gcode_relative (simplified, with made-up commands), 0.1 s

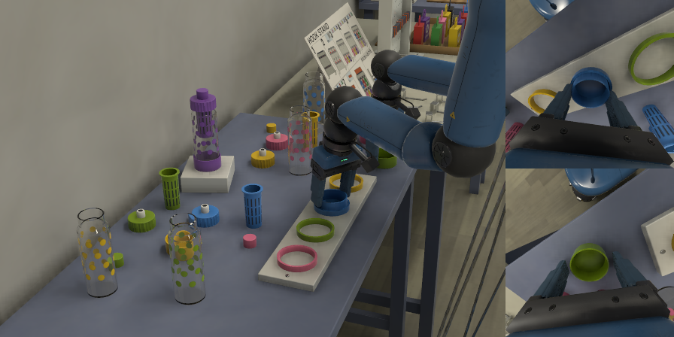R 376 -318 26, 0 -1 -100, 35 94 0, 82. L 421 -42 46, 16 -12 -98, 60 80 0, 63. Base. Camera 2 1284 793, 37 -82 -44, -92 -39 -4

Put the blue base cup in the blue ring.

T1 G91 G1 X0.1 Y-0.1 Z0.4 A0.0 B0.0 C0.0 S55.0
T2 G91 G1 X0.0 Y0.0 Z0.0 A0.0 B0.0 C0.0 S82.2
